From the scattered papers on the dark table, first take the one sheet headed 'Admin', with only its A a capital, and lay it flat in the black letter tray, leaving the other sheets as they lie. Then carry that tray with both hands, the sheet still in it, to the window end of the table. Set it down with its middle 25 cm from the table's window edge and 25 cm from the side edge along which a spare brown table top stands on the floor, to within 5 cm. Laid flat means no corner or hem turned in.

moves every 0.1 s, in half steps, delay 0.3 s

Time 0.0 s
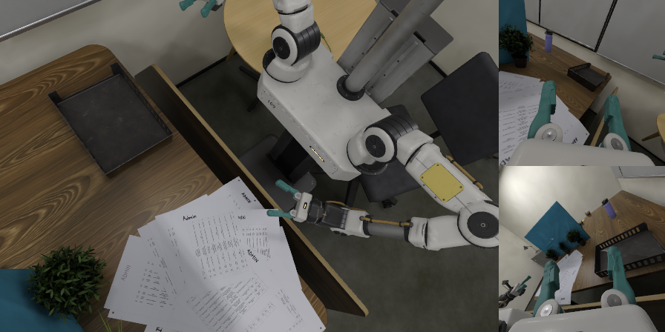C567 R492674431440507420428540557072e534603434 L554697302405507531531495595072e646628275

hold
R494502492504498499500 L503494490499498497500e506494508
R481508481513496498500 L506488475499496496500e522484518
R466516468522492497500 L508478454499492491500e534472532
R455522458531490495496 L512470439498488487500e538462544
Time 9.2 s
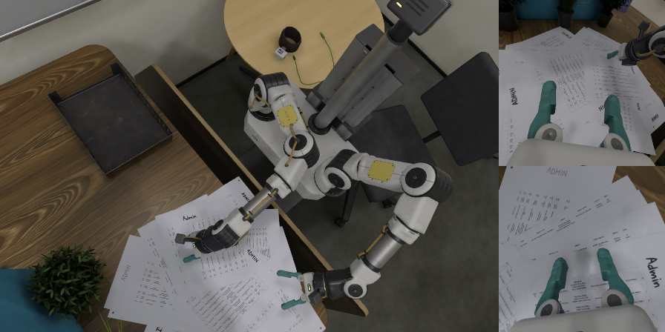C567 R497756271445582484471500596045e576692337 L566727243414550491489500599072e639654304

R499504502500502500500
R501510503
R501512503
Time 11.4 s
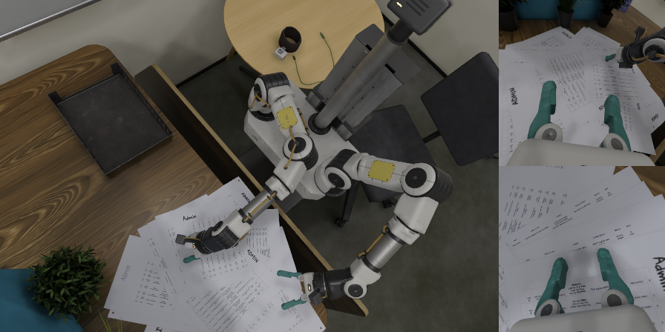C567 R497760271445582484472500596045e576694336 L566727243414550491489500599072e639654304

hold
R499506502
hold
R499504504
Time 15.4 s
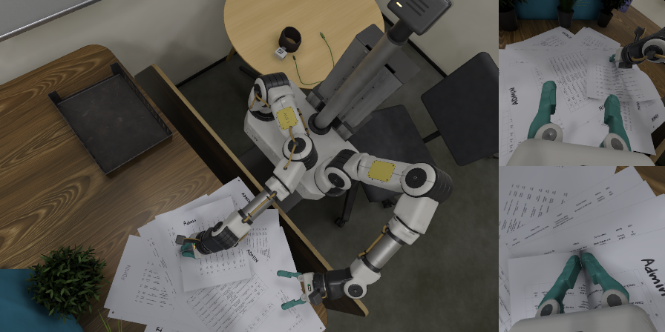C567 R497760271445582484472500596001e575695336 L566727243414550491489500599072e639654304

hold
R501506504
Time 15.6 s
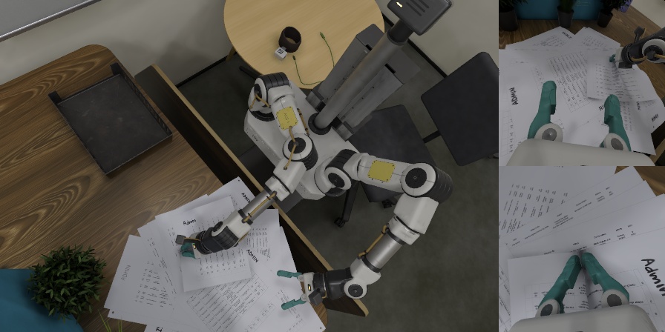C567 R497760271445582484472500596001e575695336 L566727243414550491489500599072e639654304

hold
R499504504
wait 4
R499482502
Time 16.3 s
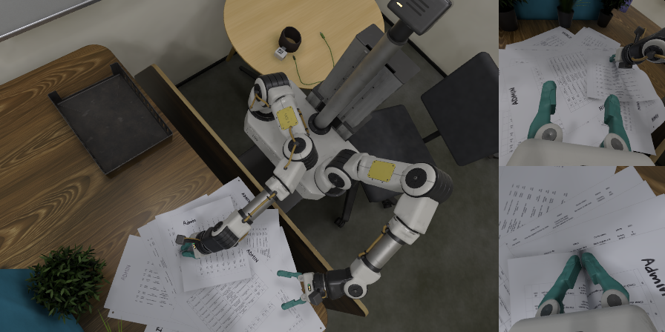C567 R497760271445582484472500596001e576695336 L566727243414550491489500599072e639654304

R501462504
R499432502
R501412504
R499394502e505470512
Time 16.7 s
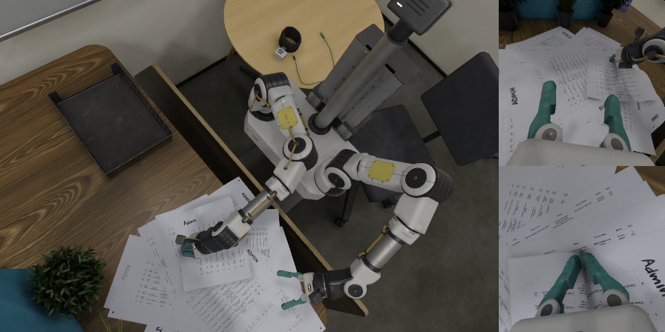C567 R497758271445582484472500596001e576693336 L566727242414550491489500599072e639654304

R499384504
R496384507
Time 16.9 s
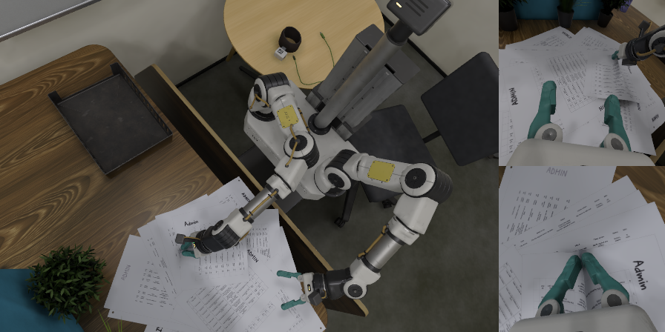C567 R497754271445582484472500596001e576691337 L566727242414550491489500599072e639654304

R489386515
R469404536500496500500
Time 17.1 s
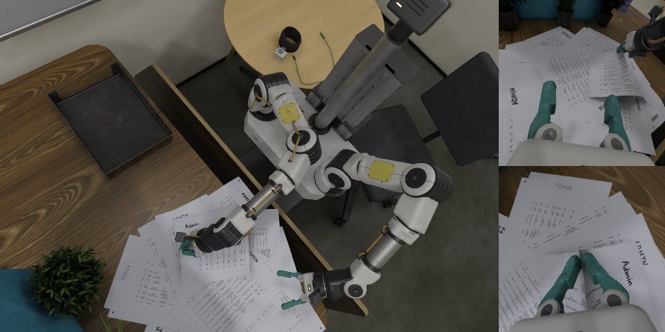C567 R497741271445582484472500596001e577686339 L566727243414550491489500599072e639654304

R452424558500494500500e491458522
R435448576500492500500e488460523
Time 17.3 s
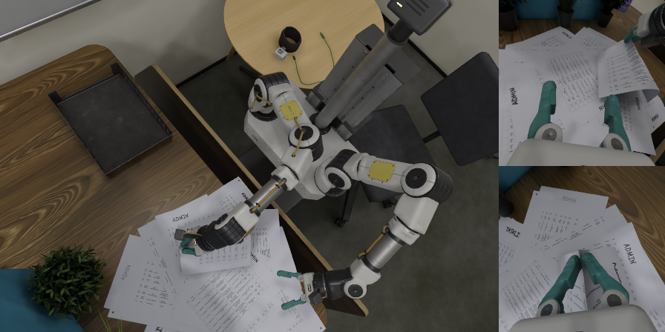C567 R497730272445582484472500596001e576682341 L566727242414550491489500599072e639654304

R429462582500490500500
R426470585500490500500
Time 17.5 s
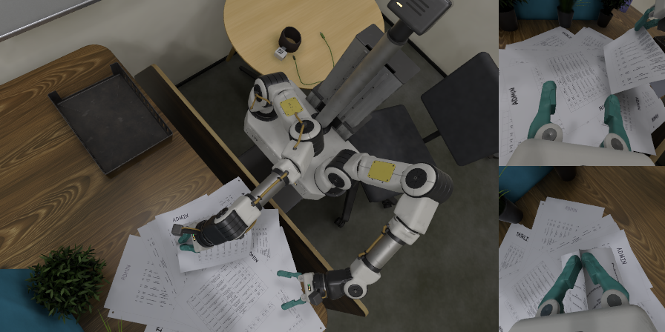C567 R494721275445582483470500595001e575678343 L566727242414550491489500599072e639654304

R427472588500490500500
R427476588500490500500
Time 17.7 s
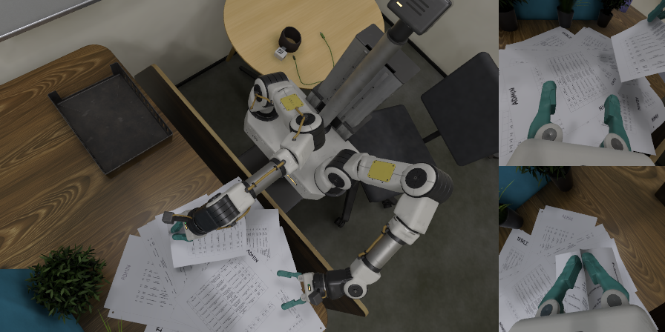C567 R487716283446582482468500595001e573674346 L566727243414550491489500599072e639654304

R425478589500490500500
R424484591500490500500
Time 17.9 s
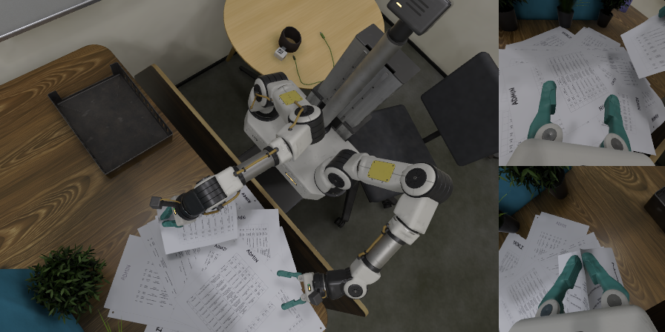C567 R480713291447582480464500593001e570669349 L566727243414550491489500599072e639654304

R424490591500490500500
R425494589499490502500
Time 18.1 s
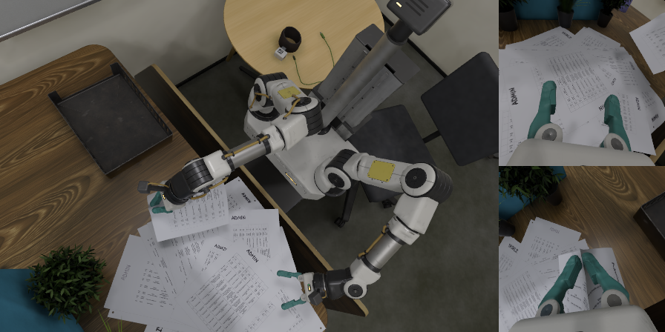C567 R475712297447582478462500592001e569667351 L566727243414550491489500599072e639654304

R425498587499490502500
R425498589500490500500
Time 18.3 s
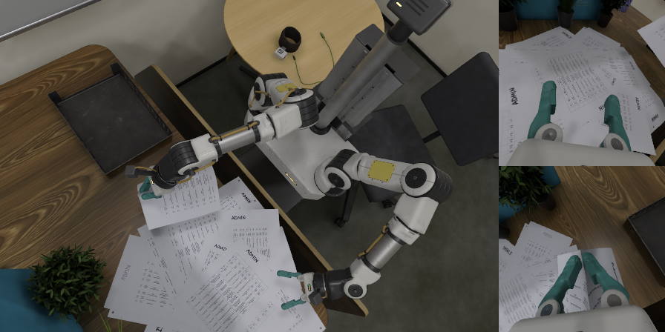C567 R465710308449582476458500591001e561662356 L566727243414550491489500599072e639654304

R424498591500490500500
R426498592500490500500
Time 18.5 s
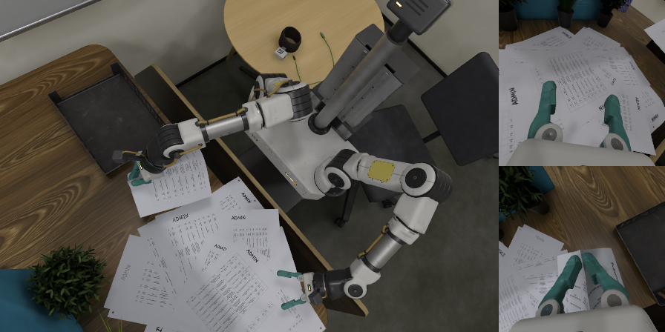C567 R460710314449582474455500589001e559660357 L566727243414550491489500599072e639654304

R427498590500490500500
R427500590500490500500
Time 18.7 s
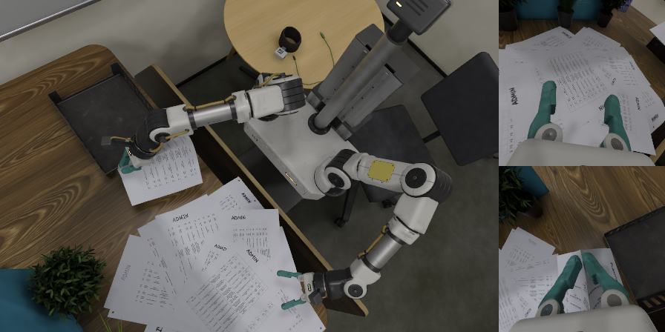C567 R452710323450582473452500588001e553659360 L566727243414550491489500599072e639654304

R425500589497488501500
R425502589497488501500
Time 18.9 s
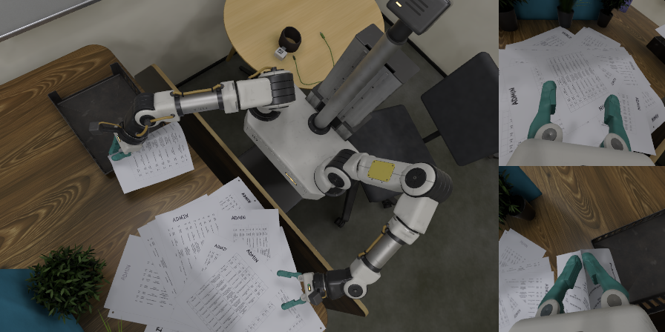C567 R443710334451582471448500586001e544659364 L566727243414550491489500599072e639654304

R427502588499490502500
R430502585500490500500
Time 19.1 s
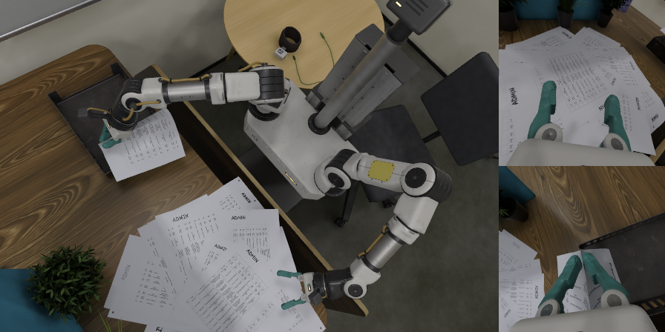C567 R436710342452582469446500584001e537660366 L566727243414550491489500599072e639654304

R435502578500492500500
R447502565500492500500
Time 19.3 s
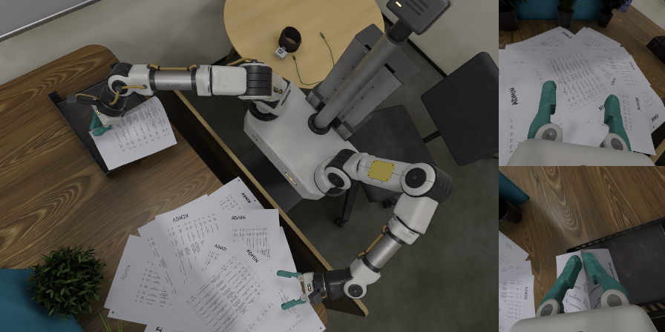C567 R428710351454582467442501582001e529662369 L566727243414550491489500599072e639654304

R461502550
R478500529499496502500
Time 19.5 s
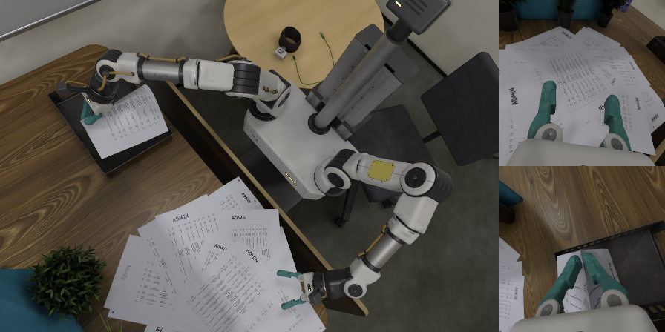C567 R422710359455582465440500580001e522666372 L566727243414550491489500599072e639654304

R492498512
hold
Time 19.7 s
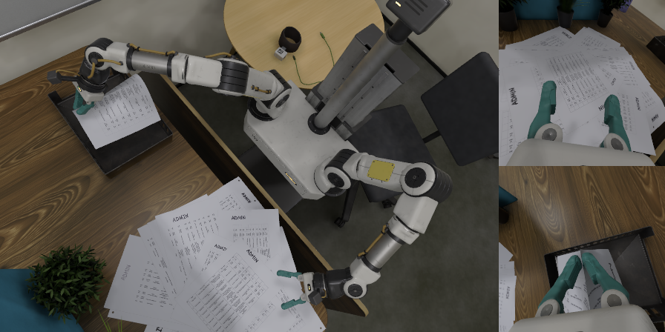C567 R418711364456582465438500579001e519667374 L565727243414550491489500599072e639654304

hold
hold
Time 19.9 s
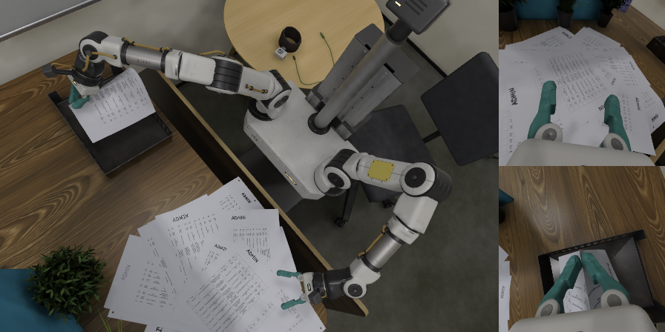C567 R415711367456582464437500578001e516669376 L565727243414550491489500599072e639654304

hold
hold
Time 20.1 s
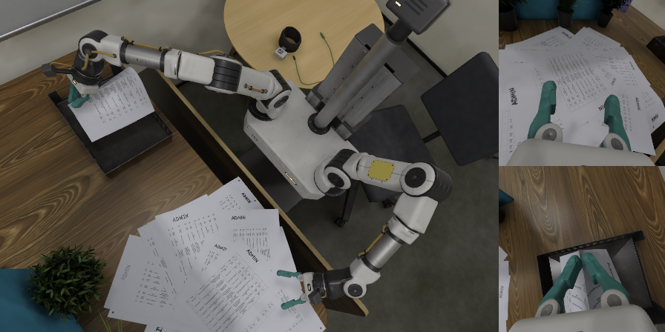C567 R415711367456582464437500577001e516669376 L566727243414550491489500599072e639654304

R503498499
hold
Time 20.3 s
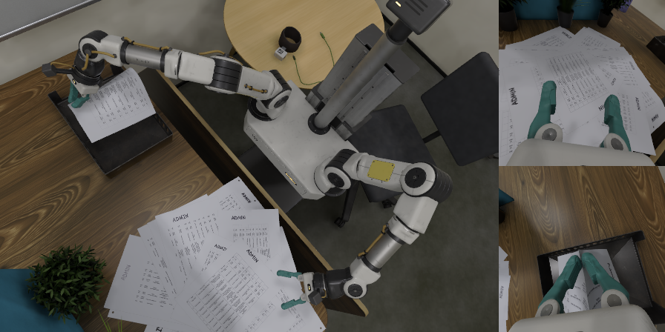C567 R415711367456582464437500577001e516669376 L565727243414550491489500599072e639654304

hold
hold
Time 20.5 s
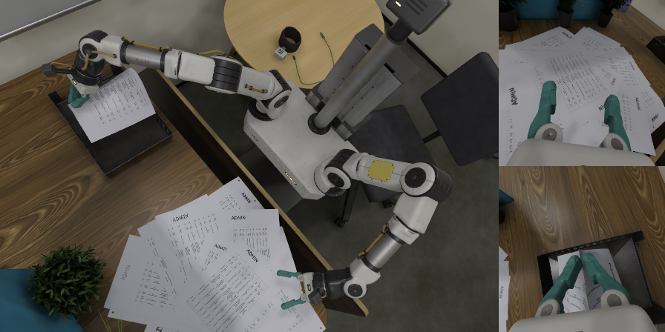C567 R415711367456582464437500577001e516669376 L565727243414550491489500599072e639654304

hold
hold
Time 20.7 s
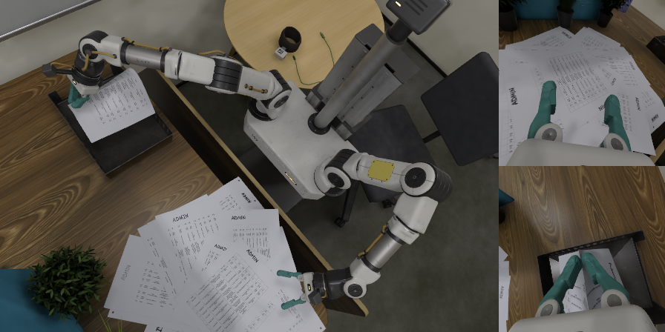C567 R415711367456582464437500577001e516669376 L565727243414550491489500599072e639654304

hold
hold
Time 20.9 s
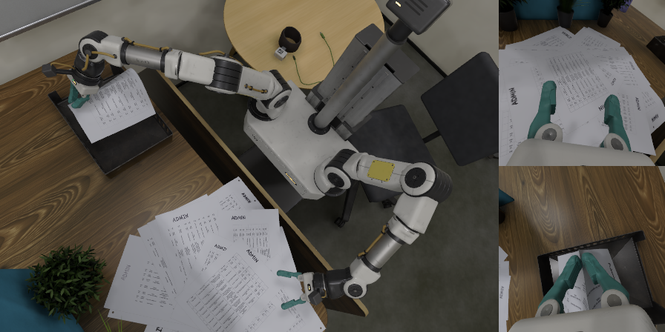C567 R415711367456582464437500578001e516669376 L565727243414550491489500599072e639654304

hold
R502500501
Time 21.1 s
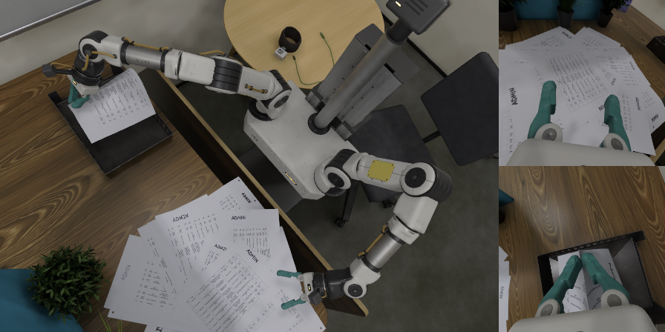C567 R415711367456582464437500577001e516669376 L565727243414550491489500599072e639654304

R502518501
R502538501
R502556501
R502566501
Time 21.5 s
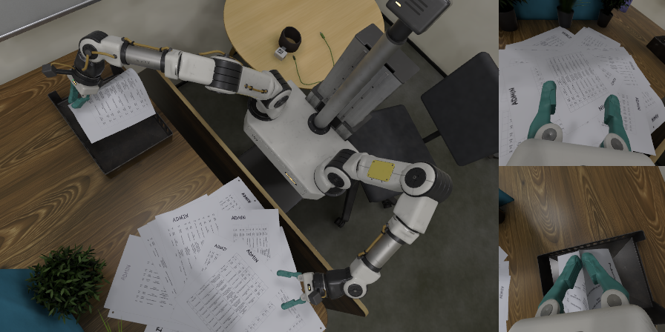C567 R415711367456582464437500577001e516669376 L565727243414550491489500599072e639654304

R502572501
R501574503
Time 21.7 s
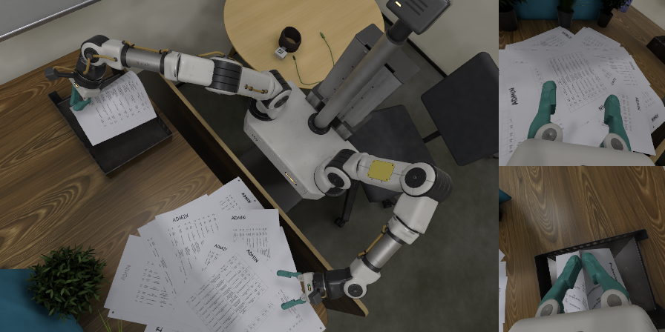C567 R415716367456582464437500577001e516670375 L566727243414550491489500599072e639654304

R502572501
R501572503
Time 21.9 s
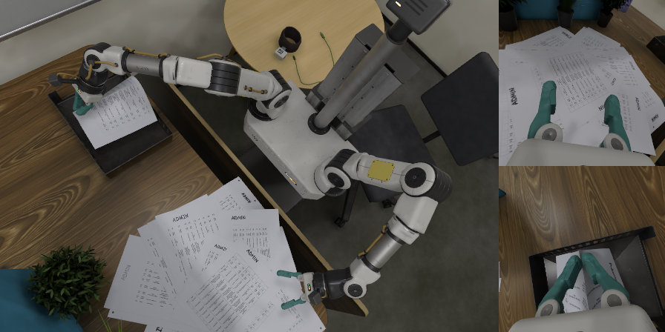C567 R415725367456582464437500577001e515671374 L565727243414550491489500599072e639654304

R502572501
R501572503
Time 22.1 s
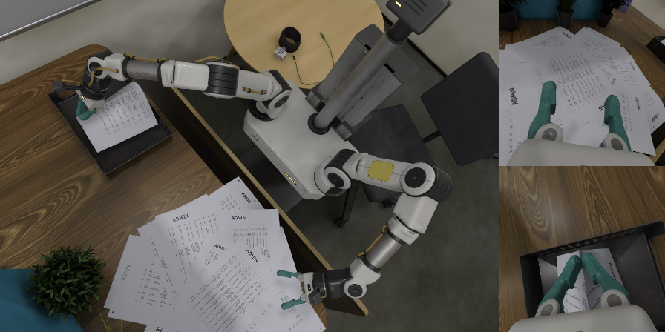C567 R415732367456582464437500577001e514673374 L565727243414550491489500599072e639654304

R500570500
R499568502
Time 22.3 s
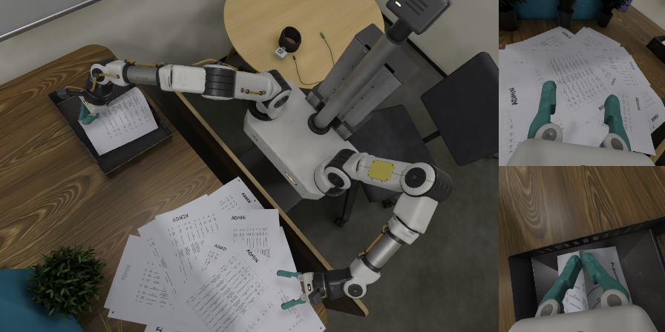C567 R415739367456582464437500577001e512675373 L566727243414550491489500599072e639654304

R500560500
R502548501
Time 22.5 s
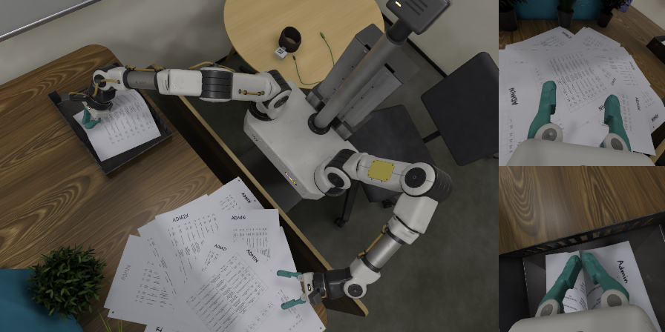C567 R414746367456582464437500577001e511678373 L565727243414550491489500599072e639654304

R502536501
R502524501
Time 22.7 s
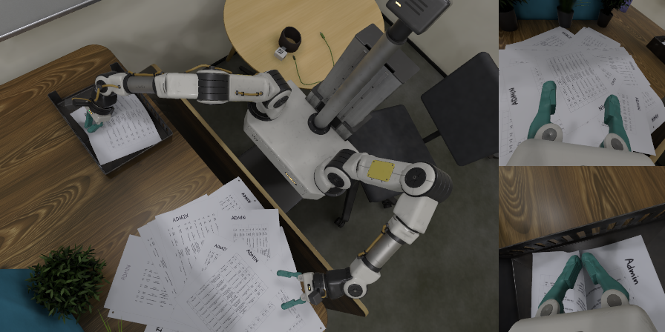C567 R414751366456582464437500577001e510679373 L565727243414550491489500599072e639654304

R502512501
hold
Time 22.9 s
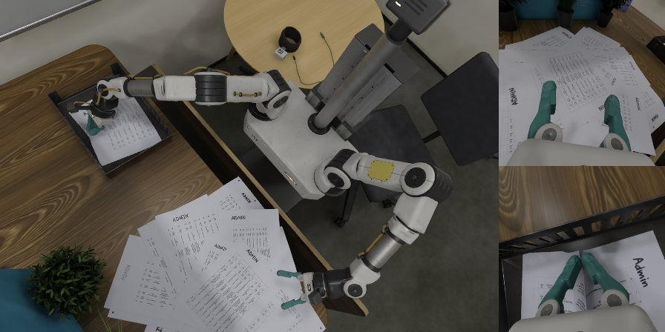C567 R414756366456582464437500578001e508681373 L565727243414550491489500599072e639654304

hold
R500498500
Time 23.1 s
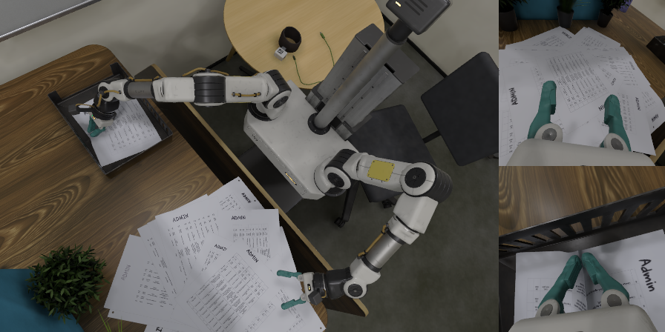C567 R414758366456582464437500577001e508682373 L565727243414550491489500599072e639654304

hold
R500502500
R500506500
R499508502
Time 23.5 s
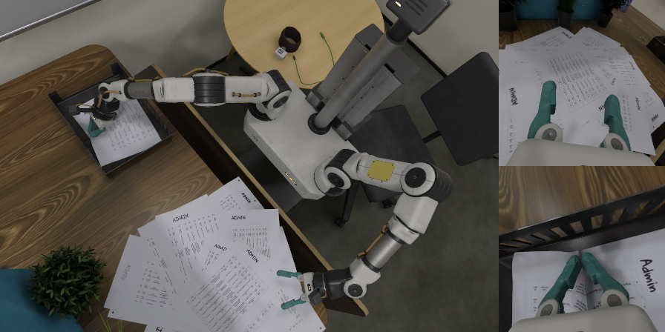C567 R414759366456582464437500577001e507683373 L566727243414550491489500599072e639654304

R501508503
hold
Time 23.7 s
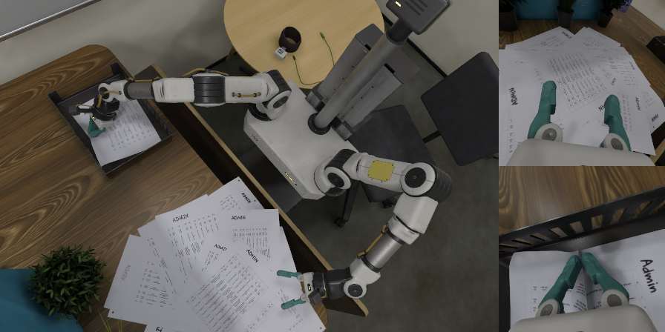C567 R414759366456582464437500577001e507683373 L566727243414550491489500599072e639654304

R499506502
R499504502
